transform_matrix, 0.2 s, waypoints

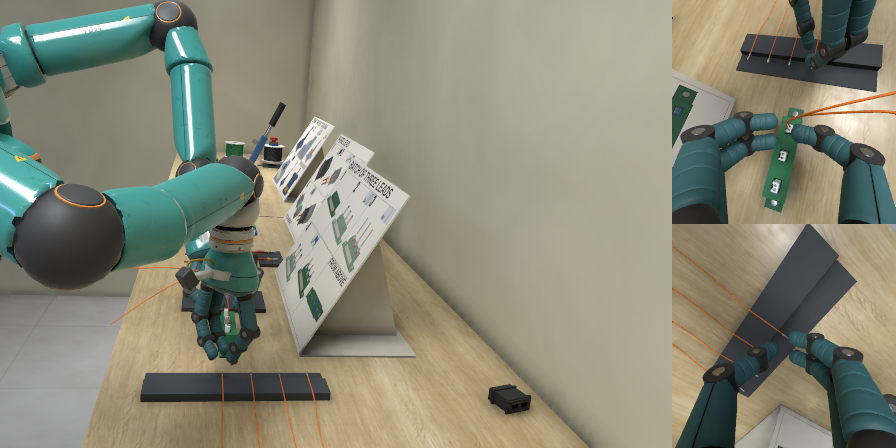R 468 -154 50, 0 0 -100, -65 76 0, 10, tips 0 -14 145, 12 13 146, -12 13 146. L 478 -32 64, 25 -59 -77, -97 -20 -16, 13, tips 0 16 130, 12 -14 130, -12 -14 130. Base. Camera 421 -1020 435, 21 95 -22, 98 -19 9
right matrix: -0.758 -0.653 0.001 0.468 -0.653 0.758 -0.001 -0.154 0.000 -0.002 -1.000 0.050; gripper: 0.010; thumb: 0.000 -0.014 0.145; index: 0.012 0.013 0.146; middle: -0.012 0.013 0.146
left matrix: 0.061 -0.966 0.253 0.478 -0.782 -0.204 -0.589 -0.032 0.620 -0.162 -0.768 0.064; gripper: 0.013; thumb: 0.000 0.016 0.130; index: 0.012 -0.014 0.130; middle: -0.012 -0.014 0.130
base: 0.000 0.000 0.000

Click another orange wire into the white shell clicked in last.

right matrix: -0.758 -0.653 0.001 0.468 -0.653 0.758 0.000 -0.154 -0.001 -0.001 -1.000 0.050; index: 0.012 0.012 0.146
left matrix: 0.058 -0.979 0.194 0.479 -0.892 -0.139 -0.430 -0.032 0.448 -0.148 -0.882 0.066; index: 0.012 -0.015 0.130; middle: -0.012 -0.015 0.130
